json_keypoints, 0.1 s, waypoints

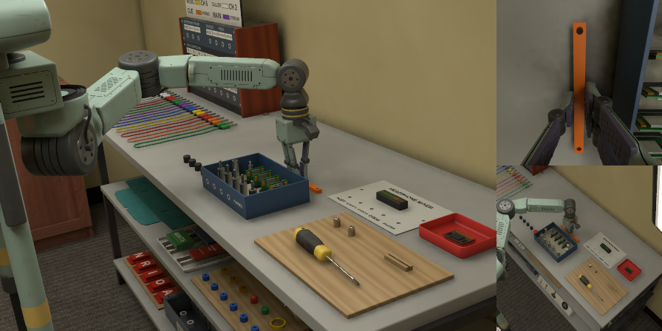R 777 25 19, 0 0 -100, -100 5 0, 13. Base. Camera -8 -1182 576, 44 83 -34, 86 -50 -8
{"arm": {"points": [776.9, 25.1, 139.4, 793.4, 23.7, 19.4, 760.4, 25.3, 19.4]}, "base": [0.0, 0.0, 0.000]}

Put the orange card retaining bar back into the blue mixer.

{"arm": {"points": [777.1, 25.3, 147.4, 790.5, 23.6, 27.4, 763.4, 25.4, 27.4]}, "base": [-0.3, 0.2, 0.000]}
